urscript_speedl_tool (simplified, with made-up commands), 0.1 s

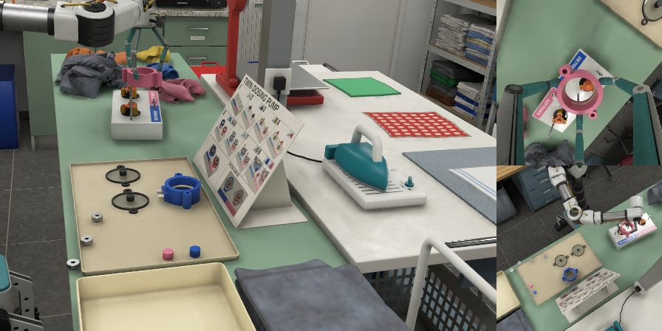R -299 549 1936, 0 100 0, -95 0 -31, 88, tips 0 -49 199, 44 26 199, -45 26 200. Base. Camera 752, 3 40 92, 100 -7 0

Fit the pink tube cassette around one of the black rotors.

speedl(in_tool([-0.130, 0.037, -0.001, 0.00, 0.00, 0.71]), a=5)
rq_move(148)
set_thumb([0.000, 0.000, 0.000])
set_index([0.000, 0.000, 0.000])
set_middle([0.000, 0.000, 0.000])
set_base([0.000, 0.000, 0.00])
